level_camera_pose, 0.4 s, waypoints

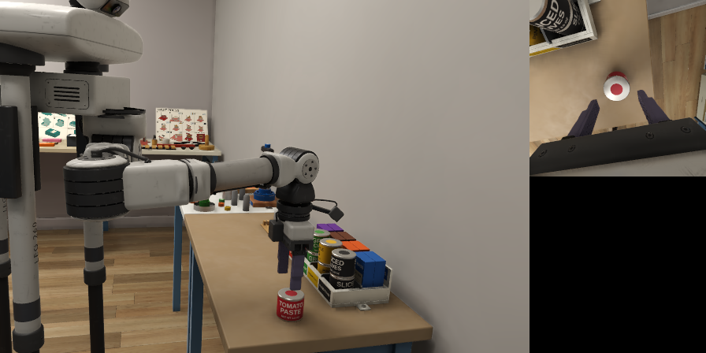R 71 363 822, 0 100 0, 27 0 -96, 68. Base. Camera 452, 1 20 98, 100 -6 0
R518591456500600500527500404068 B500500500

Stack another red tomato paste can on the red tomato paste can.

R519593456
